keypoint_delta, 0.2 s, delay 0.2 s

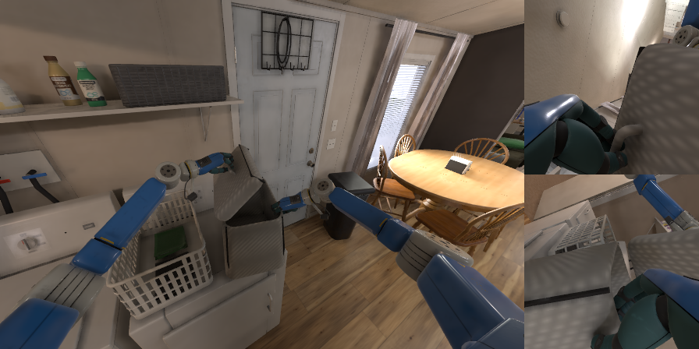R 76 522 572, -33 84 43, -94 -24 -25, 20, tips 16 27 125, 21 62 126, 4 62 126. L -130 321 609, 41 58 70, -69 70 -18, 5, tips 15 -38 124, 21 -54 126, 4 -60 125. Camera 805, 0 50 86, 100 0 0

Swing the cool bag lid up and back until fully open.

R499499499482496496519505506t499505500i500491500m500492500 L447504486521479505511482502t501489496i499508497m500503499
